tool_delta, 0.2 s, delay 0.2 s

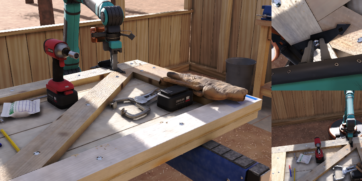R -104 398 1376, 0 100 0, 33 0 -94, 17. Camera 1292, -1 35 94, 100 2 0

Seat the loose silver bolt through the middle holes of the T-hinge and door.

R500500501500500506483
